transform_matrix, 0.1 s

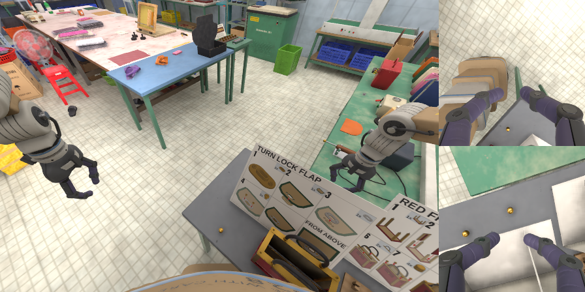R 408 -453 169, 0 0 -100, -86 -51 1, 30, tips 0 -24 146, 0 23 147. L 328 364 300, -1 0 -100, 100 0 -1, 20, tips 0 18 146, 0 -18 147. Base. Head 0 48. Camera 95 -1 732, 67 0 -74, 0 -100 0
right matrix: 0.508 -0.862 -0.005 0.408 -0.862 -0.508 -0.003 -0.453 0.000 0.006 -1.000 0.169; gripper: 0.030; thumb: 0.000 -0.024 0.146; index: 0.000 0.023 0.147
left matrix: 0.001 1.000 -0.006 0.328 1.000 -0.001 -0.001 0.364 -0.001 -0.006 -1.000 0.300; gripper: 0.020; thumb: 0.000 0.018 0.146; index: 0.000 -0.018 0.147
base: 0.000 0.000 0.000
head: -0.001 0.837

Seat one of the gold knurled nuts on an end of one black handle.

right matrix: 0.507 -0.862 0.003 0.409 -0.862 -0.507 -0.003 -0.452 0.004 -0.001 -1.000 0.115; index: 0.000 0.023 0.146
left matrix: 0.001 1.000 -0.007 0.328 1.000 -0.001 -0.001 0.364 -0.001 -0.007 -1.000 0.300; thumb: 0.000 0.019 0.146; index: 0.000 -0.019 0.147
